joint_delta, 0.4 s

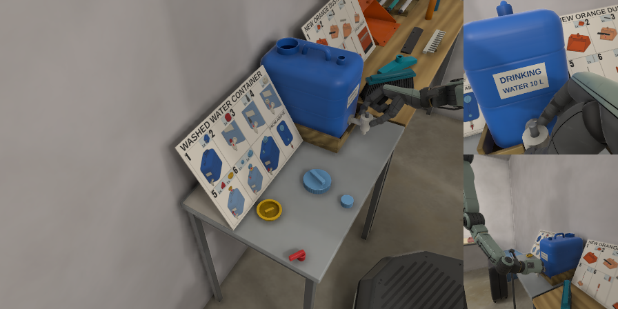R joints 47 4 53 77 -64 -62, 490 -94 94, 29 71 -64, 96 -24 17, 18, tips 19 29 149, 21 80 150, 8 53 83, -13 49 74. Torso joints 834. Camera -21 787 935, 59 -38 -71, -62 -77 -10

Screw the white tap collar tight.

R450386576733711481485t503526493i504476492m500500493r500501495
